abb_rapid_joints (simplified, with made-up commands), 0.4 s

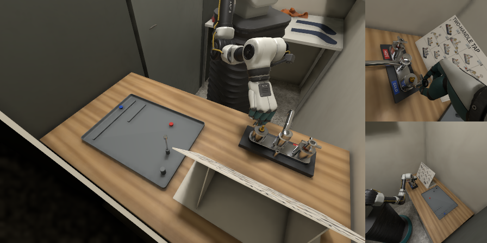R joints 22 15 98 7 -84 12, 541 -335 143, 0 0 -100, 98 -21 0, 12, tips 15 28 124, 15 63 126, 6 45 62, -10 43 56, -22 41 51. Torso joints 448. Base. Camera 809 -699 589, -62 20 -76, 35 93 -4
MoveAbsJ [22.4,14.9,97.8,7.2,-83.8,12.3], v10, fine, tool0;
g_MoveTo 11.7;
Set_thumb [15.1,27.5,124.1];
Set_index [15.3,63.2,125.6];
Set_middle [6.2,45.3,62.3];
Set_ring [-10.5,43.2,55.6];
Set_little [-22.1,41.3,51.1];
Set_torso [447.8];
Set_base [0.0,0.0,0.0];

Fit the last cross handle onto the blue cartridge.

MoveAbsJ [25.0,11.8,94.8,7.3,-83.0,7.3], v80, fine, tool0;
g_MoveTo 0.0;
Set_thumb [16.0,39.5,121.3];
Set_index [17.4,52.3,122.0];
Set_middle [6.1,44.6,63.1];
Set_ring [-10.8,43.6,55.4];
Set_little [-21.4,40.5,51.8];
